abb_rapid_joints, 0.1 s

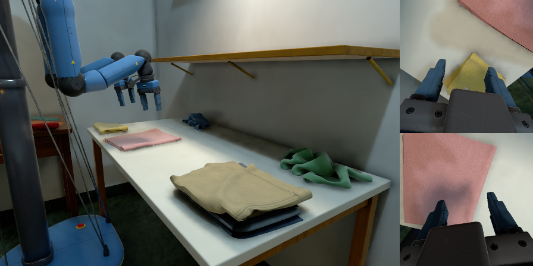R joints -12 -5 119 -1 -105 -19, 417 -147 167, 15 2 -99, 51 -86 6, 66. L joints -23 -8 122 -3 -106 -42, 380 104 167, 15 0 -99, -89 -44 -14, 66. Torso joints 772. Base. Camera -35 -1271 350, 52 82 -25, 84 -54 0
T_ROB_R: MoveAbsJ [-12.2,-5.0,119.0,-1.0,-105.4,-18.9], vmax, fine, tool0;
T_ROB_R: g_MoveTo 66.4;
T_ROB_L: MoveAbsJ [-22.6,-8.3,122.3,-3.4,-105.8,-42.3], vmax, fine, tool0;
T_ROB_L: g_MoveTo 66.2;
Set_torso [772.1];
Set_base [0.0,0.0,0.0];

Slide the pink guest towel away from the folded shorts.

T_ROB_R: MoveAbsJ [-10.7,-5.7,118.6,-0.5,-104.7,-26.8], vmax, fine, tool0;
T_ROB_L: MoveAbsJ [-24.8,-7.2,120.1,-3.0,-105.7,-42.4], vmax, fine, tool0;
Set_base [0.3,0.0,0.0];
